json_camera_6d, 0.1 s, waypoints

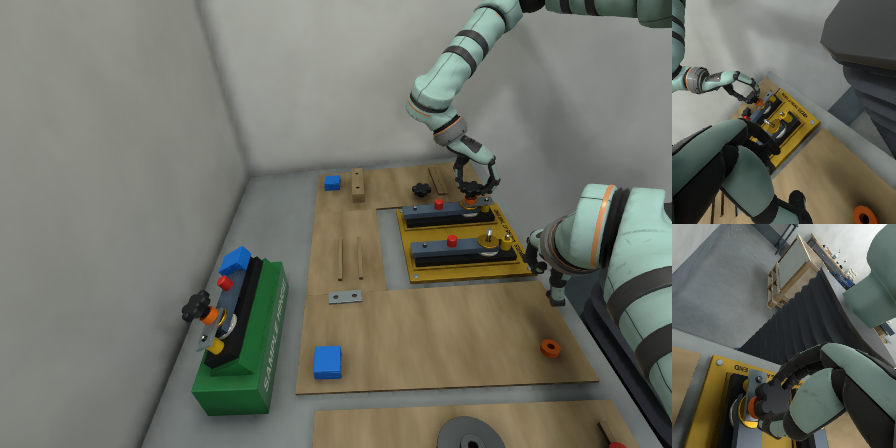R 283 -77 737, 12 78 61, 83 26 -49, 33, tips 12 15 104, 20 60 105, 5 61 105. L 288 83 504, 12 79 60, -2 61 -79, 30, tips 13 -10 91, 13 -69 91, 5 -36 62. Base. Camera 501, -11 -79 -60
{"right": {"position": [0.283, -0.077, 0.737], "rotation": [0.543, -0.564, 0.622, 0.831, 0.257, -0.493], "gripper": 0.033, "thumb": [0.012, 0.015, 0.104], "index": [0.020, 0.060, 0.105], "middle": [0.005, 0.061, 0.105]}, "left": {"position": [0.288, 0.083, 0.504], "rotation": [0.992, -0.083, -0.094, -0.024, 0.611, -0.791], "gripper": 0.030, "thumb": [0.013, -0.010, 0.091], "index": [0.013, -0.069, 0.091], "middle": [0.005, -0.036, 0.062]}, "base": [0.000, 0.000, 0.000]}

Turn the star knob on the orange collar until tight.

{"right": {"position": [0.282, -0.077, 0.735], "rotation": [0.989, -0.148, 0.005, 0.094, 0.596, -0.798], "gripper": 0.018, "thumb": [0.015, 0.038, 0.098], "index": [0.019, 0.050, 0.102], "middle": [0.005, 0.051, 0.102]}, "left": {"position": [0.288, 0.083, 0.505], "rotation": [0.992, -0.082, -0.094, -0.024, 0.611, -0.791], "gripper": 0.030, "thumb": [0.012, -0.010, 0.091], "index": [0.013, -0.069, 0.091], "middle": [0.005, -0.037, 0.061]}, "base": [0.000, 0.000, 0.000]}
